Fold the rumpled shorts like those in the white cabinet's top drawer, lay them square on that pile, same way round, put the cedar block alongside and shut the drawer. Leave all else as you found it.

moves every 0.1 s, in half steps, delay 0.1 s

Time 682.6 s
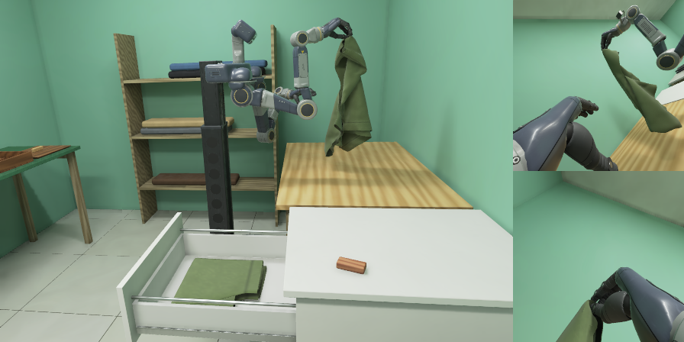C518 R602475665587542524541409511000t515538625i520552626m503551626r488547622l472549609e554554645 L571560765552562441459579546090t515505624i521400626m504398626r488398622l472400605e508609771

R499494502501506498500e501498510 L500504493495496504500t500495500i500506500m500511500r500510500l500507503
R501492503501506498500e501496510 L501504491493496505500t500497500i500504500m500505500r500504500
R502492508498508499500e501496505 L502506489490494506500t500497500m500503500r500503500
R503490511498510499500 L504508489489492507500t500497500
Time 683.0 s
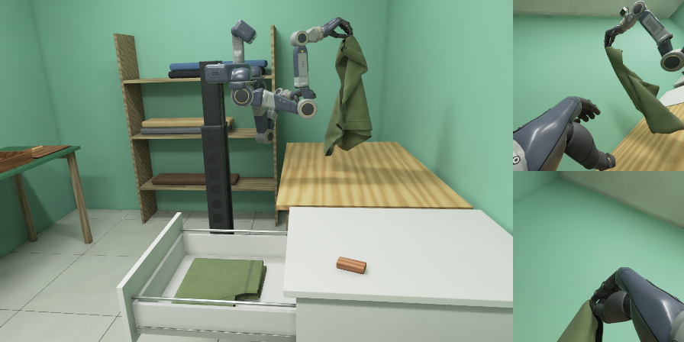C518 R603474666589542519541409509000t515538625i520552626m503551626r488547622l472549609e555553647 L572561763552560439454579540075t515499625i521409626m504408626r488407622l473410609e505610768

R506490510501512498500 L505510487487490511500t500491501i500504500m500502500
R506490510501512498500 L506512485486488513500t500499500i499500500m500501500
R506490513501512498500 L506512485486488513500t500494500i500503500m500502500
R506488513501514498500 L506512482485488510500t500503499i500498500m500499500
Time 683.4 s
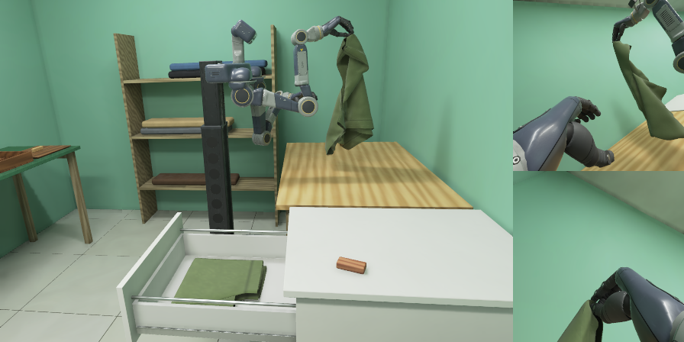C518 R605473668590542511541409505000t515538625i520552626m503551626r488547622l472549609e555551649 L574564760552559437444578527069t515494625i521411626m504410626r488408622l473410609e500611762

R506490513498514499500 L506512482485488510500
R505490512498512499500 L506512485484488512500m500499500
R507490511501512498500 L506512485484488512500t500502500
R507488511501514498500 L505512484487488511500
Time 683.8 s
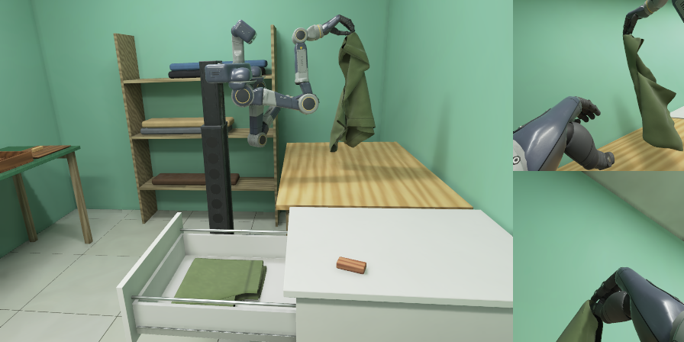C518 R607471670591541503541409502000t515538625i520552626m503551626r488547622l472549609e556549651 L576567757552556436437576514072t515496624i521409626m504409626r488408622l473410609e495611758

R506490513501514498500 L505512484487488511500
R506490513499514497500 L505512484484488512500
R507490511498514499500 L507512483484488512500
R506488513500512500500 L507512483485488510500
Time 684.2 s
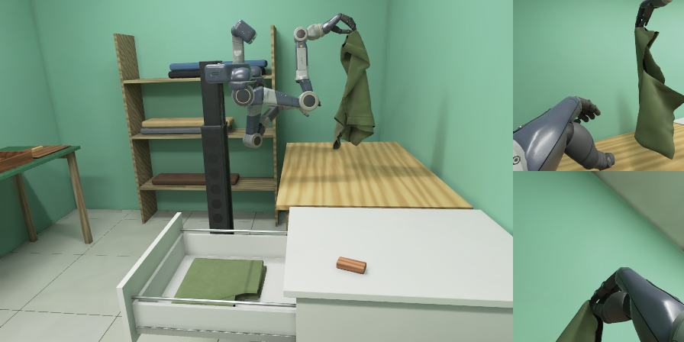C518 R610469673591541492541409497000t515538625i520552626m503551626r488547622l472549609e556546655 L578570753554553434429570498073t515497624i521409626m504409626r488408622l473410609e486611751

R506490513501512498500 L505512484485488510500
R507490511499514497500 L505514484486488513500
R507488511499514497500 L506512485486488513500
R507488511501512498500 L506512485485488510500
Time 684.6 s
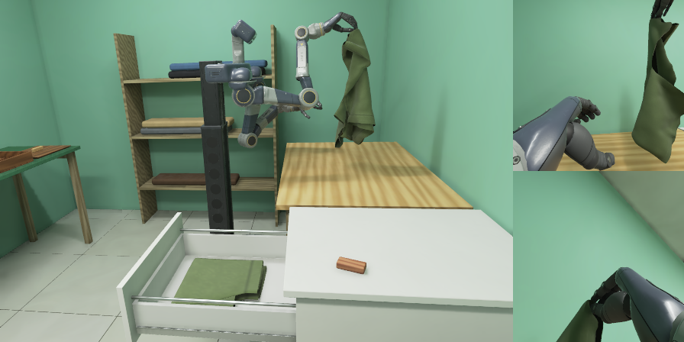C518 R613467675590540483539408493000t515538625i520552626m503551626r488547622l472549609e556543658 L580573749555550433423562484073t515497624i521409626m504409626r488408622l473410609e479609747

R506490513500512500500 L506512485485488510500
R506490513500514500500 L506512482484490512500
R506490513499514497500 L506512482484488512500
R508490514499512497500 L506512485487488511500
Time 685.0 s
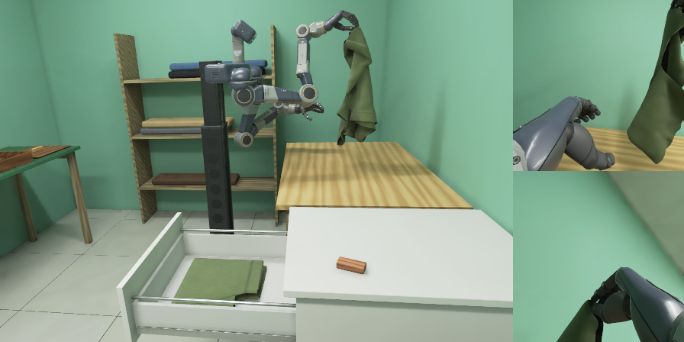C518 R615465678588540474538408490000t515538625i520551626m503551626r488547622l472549609e556540662 L582576746557547432421553470073t515497624i521409626m504409626r488408622l473410609e473607744

R507488511501512498500 L505512484487488511500
R507488511501514498500 L505512484484488512500
R506490513498514499500 L505512484484488512500
R507490511498512499500 L507512483484488512500
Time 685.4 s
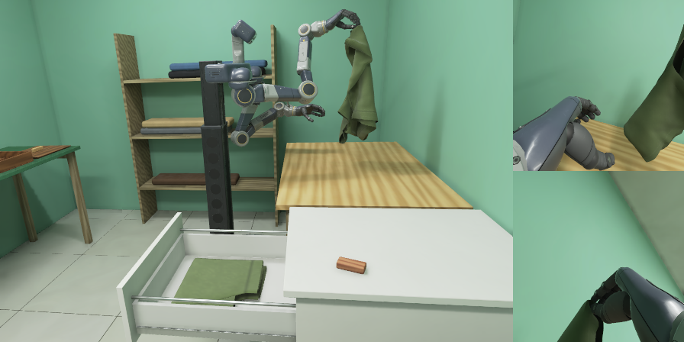C518 R617463680585539465536408486000t515538625i520551626m503551626r488547622l472549609e556536665 L584578743559544432420542457073t515497624i521409626m504409626r488408622l473410609e469605743

R509490512501512498500 L507512483487488511500
R509490512501514498500 L505514484487490511500
R507490511499514497500 L505512484484490512500
R506490513498512499500 L506512485484488512500
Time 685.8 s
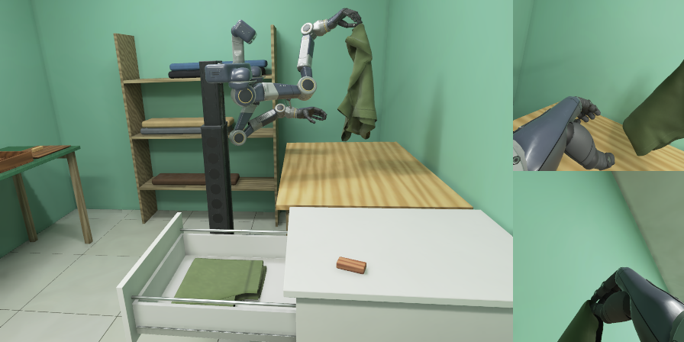C518 R620462683582538457534408482000t515538625i520551626m503551626r488547622l472549609e555532669 L586581739561541432420529447073t515497624i521409626m504409626r488408622l473410609e466604742

R507488511500512500500 L506514485486488513500
R507488511501512498500 L506512482486488513500
R507488511499514497500 L506512482485488510500e501496478
R507490511498514499500 L505512484485488510500e505494468
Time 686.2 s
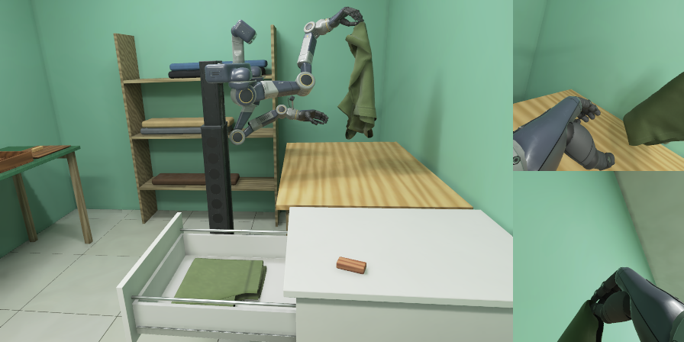C518 R622460685577538449532407479000t514538625i520551626m503551626r488547622l472549609e553527673 L588584736563539433424515437073t515497624i521409626m504409626r488408622l473410609e466603738

R506490510501512498500 L504512486487490511500e506494469
R504492509501508498500 L505510487488492509500e506494478
R503492506498508499500 L504508489491492508500e505494484
R501492505498506499500 L501506491492494507500e504496486
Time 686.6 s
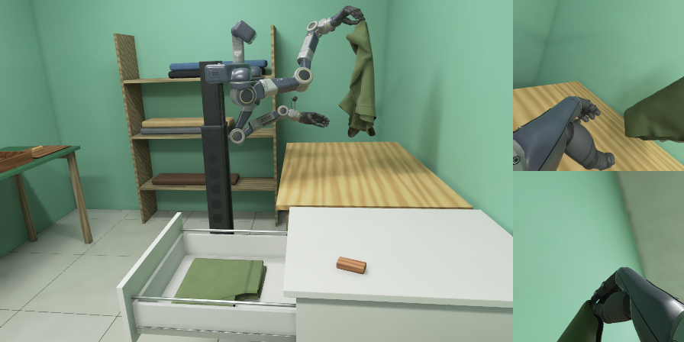C518 R624458687573538443530407477000t514538625i521551626m503551626r488547622l472549609e552522677 L589587733565538434428504431073t515497624i521409626m504409626r488408622l473410609e467602733

R500494504501504498500 L500504493494496503500
R499496502501504498500 L499502495496496502500
R497496501
hold
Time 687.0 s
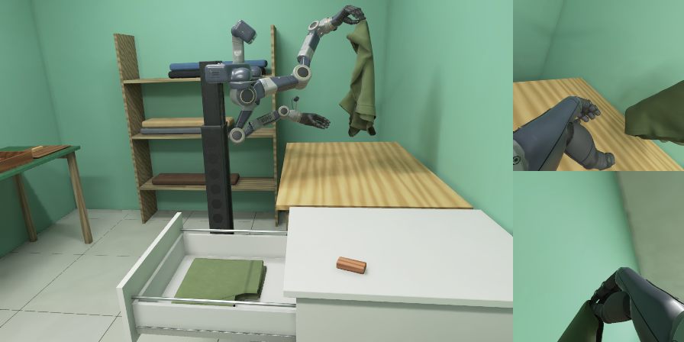C518 R625457688572537441529407476000t514538625i521551626m503551626r488547622l472549609e550520679 L590587732566537435430500429073t515497624i521409626m504409626r488408622l473410609e467601730

hold
R497498498
hold
hold
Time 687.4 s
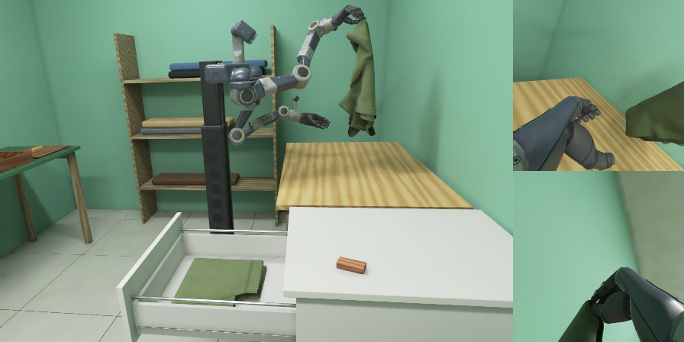C518 R625458688572537441529407476000t514538625i521551626m503551626r488547622l472549609e551520679 L590587732566537435430500429073t515497624i521409626m504409626r488408622l473410609e467601730

R495498497
hold
hold
R497498498
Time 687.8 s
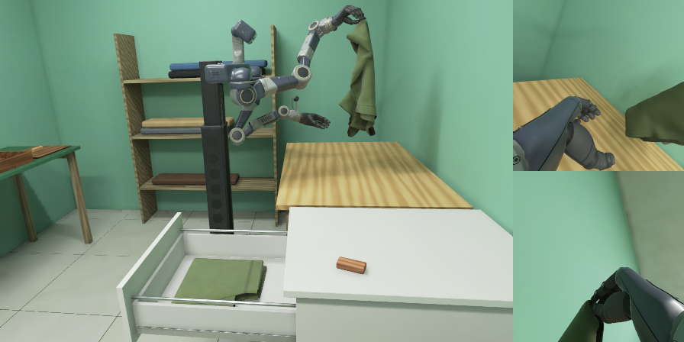C518 R625458688572537441529407476000t514538625i521551626m503551626r488547622l472549609e551520678 L590587732566537435430500429073t515497624i521409626m504409626r488408622l473410609e467601730

hold
hold
hold
hold
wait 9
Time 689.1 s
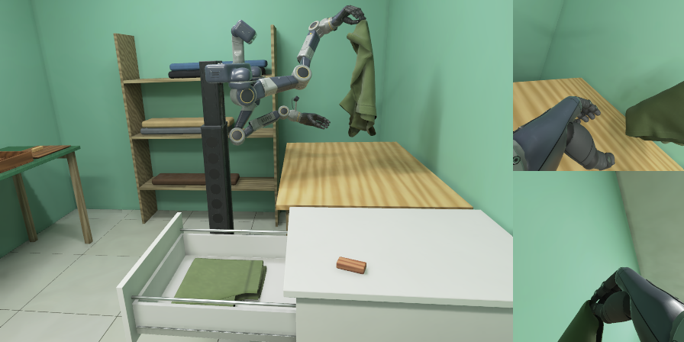C518 R625458688572537441529407476000t514538625i521551626m503551626r488547622l472549609e551520678 L590587732566537435430500429073t515497624i521409626m504409626r488408622l473410609e467601730

hold
hold
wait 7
R497502498500500500500 L497498498503502499500t500497500i500502500m500503500r500503500l499503500
R497506498 L498498499505504499500t500490500i500510500m500510500r500511500l499504500
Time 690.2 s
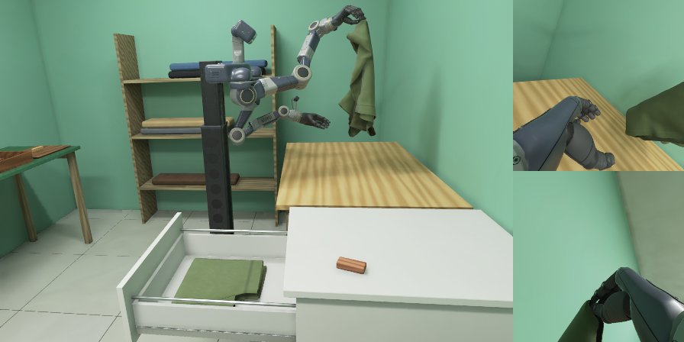C518 R625458687572537441529407476000t514538625i521551626m503551626r488547622l472549609e551520678 L590587732566538435430500429072t515497624i521410626m504410626r488409622l473411609e467601731

R497510498 L497498501508504498500t501492500i500502500m500502500r500505500l499501500
R496514500502502501500 L497496501509504496500t500498500i500500499m500502500
R494518499 L497494501512506495500t500497500i500504500m500504500r500503500l499498499
R494522499501502503500 L499496502515508495500i500504500m500505500l499498499
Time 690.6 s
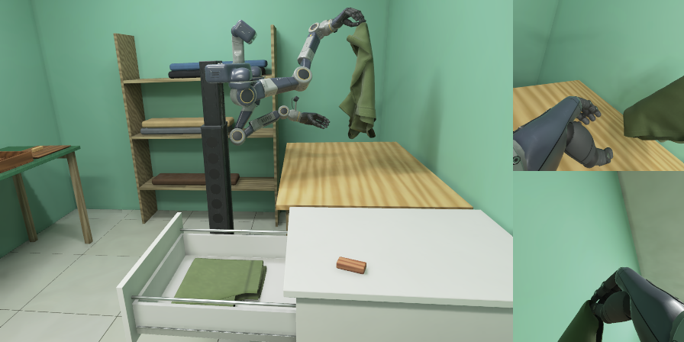C518 R625461687571538441529408475000t514538625i521551626m503551626r488547622l472549609e551522678 L590587732565540435427506431061t515490624i521413625m504414626r488414622l473416611e467602732

R496526495502502504500 L498496503519508495500i500505500m500504500l500498499
R498530496 L498494503519508495500t500491499i500504499m500502499l500500498
R497530494502502501500 L499494502520510493500t501482498i500509499m500505499
R495530493503502502500 L499496502522510494500t500501500i500501500m500501500
